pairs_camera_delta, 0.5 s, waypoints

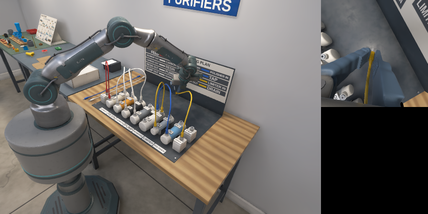R 105 -93 1188, -17 48 86, 98 5 17, 12. Base. Camera 727, 4 -82 -57

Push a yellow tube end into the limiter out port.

position x=-23 y=+14 z=-110 rotation rx=-33.3 ry=+6.6 rz=+19.6 grip=-12
